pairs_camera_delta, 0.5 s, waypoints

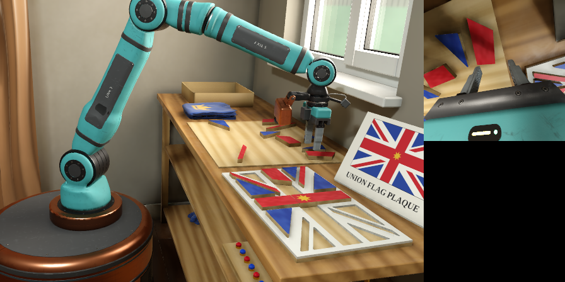R 314 6 1341, -5 95 29, 18 30 -94, 59. Camera 1202, 5 -95 -30

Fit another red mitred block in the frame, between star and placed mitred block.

position x=+14 y=+10 z=+25 rotation rx=-0.3 ry=+8.5 rz=+2.7
